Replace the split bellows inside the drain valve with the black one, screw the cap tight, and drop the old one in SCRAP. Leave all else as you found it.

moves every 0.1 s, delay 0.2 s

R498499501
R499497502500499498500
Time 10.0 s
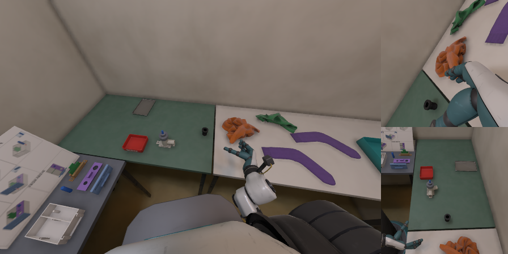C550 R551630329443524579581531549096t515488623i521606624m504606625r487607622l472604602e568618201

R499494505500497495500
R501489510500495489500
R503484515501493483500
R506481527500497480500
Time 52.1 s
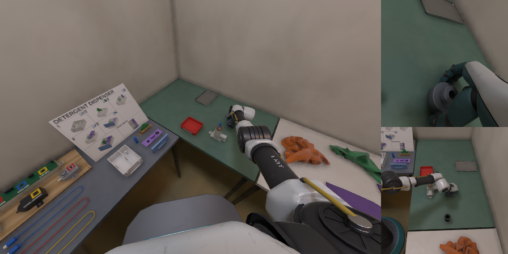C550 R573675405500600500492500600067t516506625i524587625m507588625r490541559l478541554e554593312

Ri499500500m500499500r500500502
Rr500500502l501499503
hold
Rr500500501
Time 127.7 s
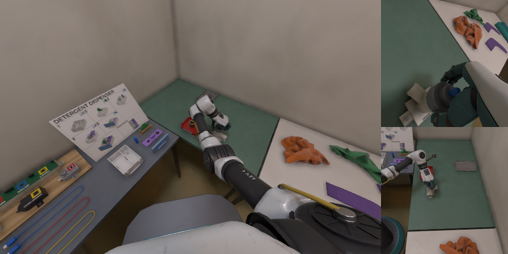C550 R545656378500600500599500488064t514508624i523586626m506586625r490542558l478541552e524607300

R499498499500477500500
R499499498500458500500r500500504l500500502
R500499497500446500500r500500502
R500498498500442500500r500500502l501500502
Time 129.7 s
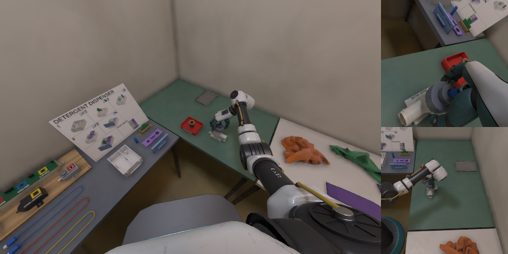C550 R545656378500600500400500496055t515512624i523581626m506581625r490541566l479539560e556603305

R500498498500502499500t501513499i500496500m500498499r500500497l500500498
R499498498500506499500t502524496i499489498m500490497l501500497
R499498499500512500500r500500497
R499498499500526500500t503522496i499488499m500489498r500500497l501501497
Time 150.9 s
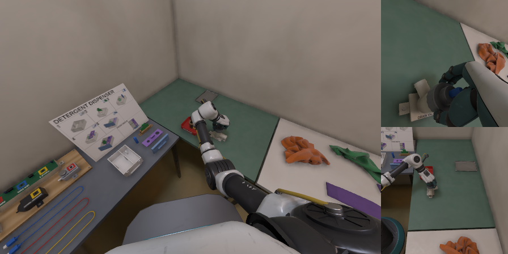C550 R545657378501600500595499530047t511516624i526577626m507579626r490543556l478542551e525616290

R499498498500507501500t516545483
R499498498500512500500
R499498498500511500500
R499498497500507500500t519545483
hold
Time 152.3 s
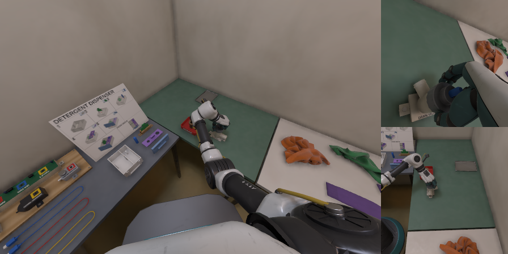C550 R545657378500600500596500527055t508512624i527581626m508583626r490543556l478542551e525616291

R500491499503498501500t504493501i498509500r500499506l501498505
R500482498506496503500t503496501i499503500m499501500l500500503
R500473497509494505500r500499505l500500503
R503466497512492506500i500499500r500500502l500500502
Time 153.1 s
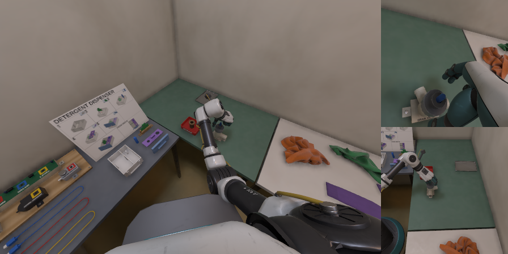C550 R546644378490598516593503538081t515499624i524595625m507595625r490540565l478540558e528621284

R550482496516489508500
R551485496515490507500l500499501
R549486496514491507500
R538488496511492506500
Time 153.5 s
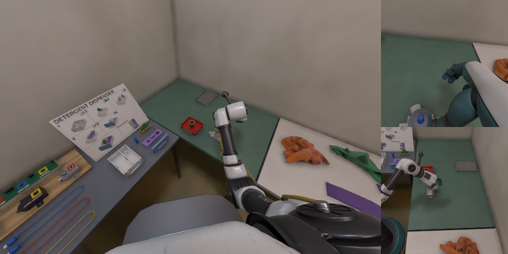C550 R560634378476591534585503552081t515499624i524595625m507595625r490540566l479540559e550627276

R526490497508494504500
R513494498505497503500
hold
R500498500
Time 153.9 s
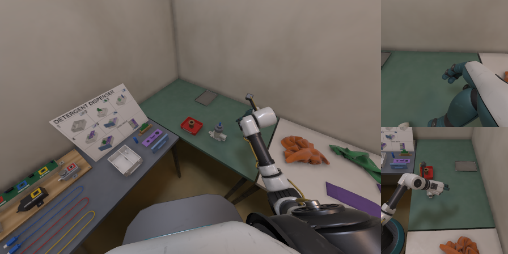C550 R576629377464582545578500562081t515499624i524595625m507595625r490540566l478539560e582620264

hold
hold
hold
hold
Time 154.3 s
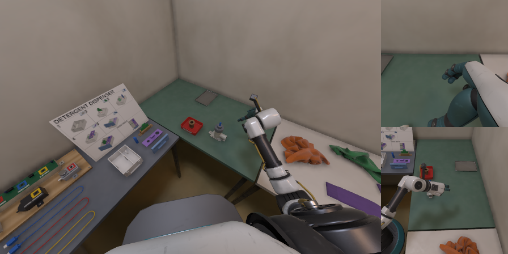C550 R577629377463581546578500562081t515499624i524595625m507595625r490540566l478539560e584620264

R500499500
R500500501
R500500501
hold
hold
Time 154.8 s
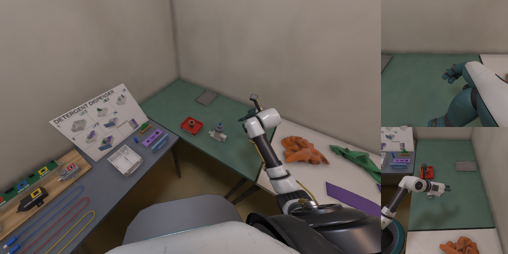C550 R577629377463581546578500562081t515499624i524595625m507595625r490540566l478539560e584620264

hold
hold
hold
hold
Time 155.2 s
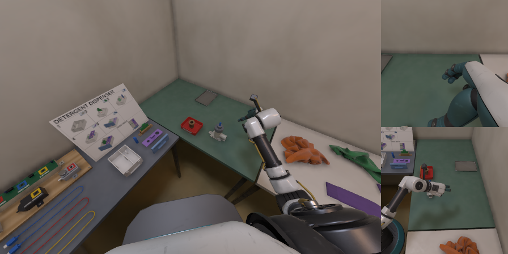C550 R577629377463581546578500562081t515499624i524595625m507595625r490540566l478539560e584620264

hold
hold
hold
hold
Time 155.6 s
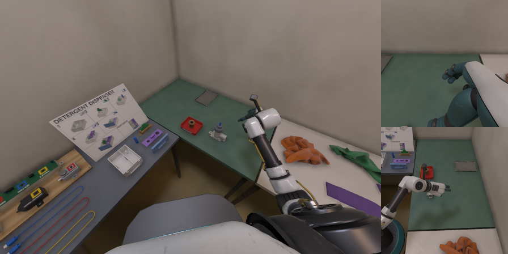C550 R577629377463581546578500562081t515499624i524595625m507595625r490540566l478539560e584620264

done
